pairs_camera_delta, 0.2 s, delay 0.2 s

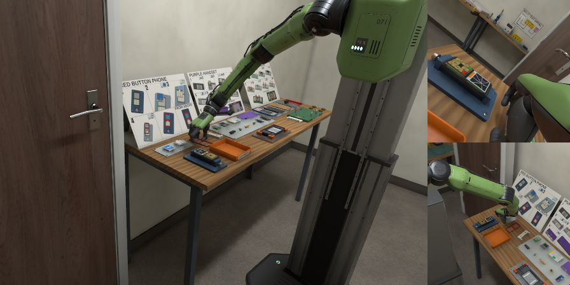R -72 2 1317, -23 92 32, -58 14 -80, 27, tips 16 18 106, 16 75 107, 6 44 74, -10 40 66. Base. Camera 584, 10 -91 -40

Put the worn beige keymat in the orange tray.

position x=+24 y=+22 z=-65 rotation rx=+2.3 ry=+2.5 rz=-3.9 grip=-2 thumb thumb_x=+0 thumb_y=+1 thumb_z=+0 index index_x=+0 index_y=-1 index_z=+0 middle middle_x=+0 middle_y=+0 middle_z=+0 ring ring_x=+0 ring_y=+0 ring_z=+0 | base forward=+0 left=+0 turn_left=+0.0
